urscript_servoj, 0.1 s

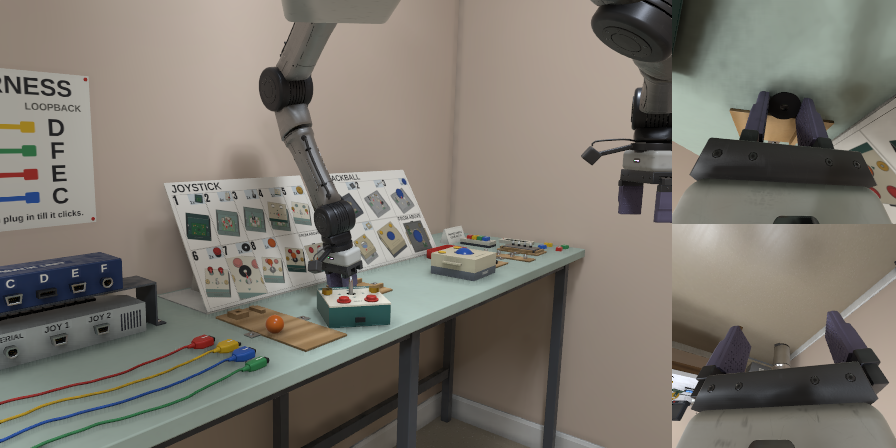R joints 59 -6 -88 50 62 -74 60, 537 87 247, 0 0 -100, 0 100 0, 94. L joints -37 47 -34 85 -3 -31 102, 36 435 15, 13 13 -98, -70 71 0, 36. Torso joints 735. Base. Camera -45 -825 362, 5 99 -15, 100 -5 1
servoj([1.0224, -0.1007, -1.5370, 0.8787, 1.0832, -1.2995, 1.0394]) # right
rq_move(0) # right
servoj([-0.6396, 0.8127, -0.5902, 1.4899, -0.0591, -0.5419, 1.7809]) # left
rq_move(158) # left
set_torso([0.735])
set_base([0.000, 0.000, 0.0000])

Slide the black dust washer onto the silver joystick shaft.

servoj([1.0226, -0.1013, -1.5368, 0.8777, 1.0833, -1.2992, 1.0389]) # right
servoj([-0.6531, 0.8346, -0.5934, 1.5343, -0.0511, -0.5689, 1.7733]) # left
rq_move(182) # left
set_base([0.000, 0.000, 0.0004])
